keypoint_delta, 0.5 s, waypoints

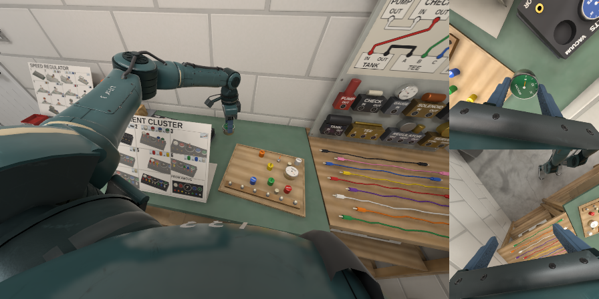R 553 130 -81, 0 100 0, -86 0 52, 110. L 19 437 551, 0 100 -1, -14 1 99, 54. Base. Head 31 47. Camera 575, 0 73 68, 100 0 0

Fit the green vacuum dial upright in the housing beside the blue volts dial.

R500500500 L398515548551499477448500525 B500500500 E499500
